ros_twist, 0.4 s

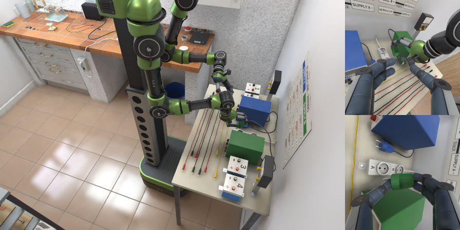R 498 -24 151, 65 31 -69, 65 25 72, 40, tips 0 -28 144, 12 29 146, -12 29 146. L 383 57 263, 60 -58 -55, -51 -81 29, 30, tips 0 24 145, 12 -23 147, -12 -23 147. Base. Camera 480 -906 1180, -28 59 -76, 92 38 -4

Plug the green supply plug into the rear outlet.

right_twist: {linear: {x: -0.069, y: 0.019, z: 0.064}, angular: {x: 0.23, y: -0.49, z: 0.47}}
right_gripper: {position: 0.026}
right_thumb: {thumb_x: 0.000, thumb_y: 0.000, thumb_z: 0.000}
right_index: {index_x: 0.000, index_y: 0.000, index_z: 0.000}
right_middle: {middle_x: 0.000, middle_y: 0.000, middle_z: 0.000}
left_twist: {linear: {x: 0.010, y: -0.008, z: -0.011}, angular: {x: 0.00, y: 0.00, z: 0.00}}
left_gripper: {position: 0.030}
left_thumb: {thumb_x: 0.000, thumb_y: 0.000, thumb_z: 0.000}
left_index: {index_x: 0.000, index_y: 0.000, index_z: 0.000}
left_middle: {middle_x: 0.000, middle_y: 0.000, middle_z: 0.000}
cmd_vel: {linear: {x: 0.000, y: 0.000}, angular: {z: 0.000}}
